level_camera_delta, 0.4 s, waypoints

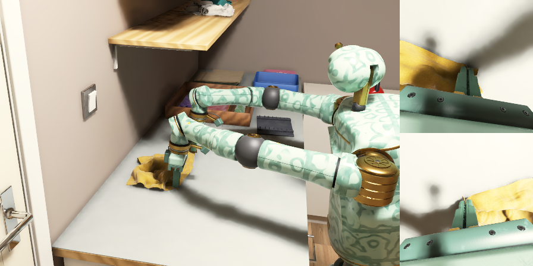R -3 708 1511, -11 99 3, -18 1 -98, 2. L -59 726 1266, -7 100 0, -13 -1 -99, 2. Base. Camera 740, 1 39 92, 100 -3 0

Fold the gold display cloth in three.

R500500500500500500501 L501501502501500501501 B500500500
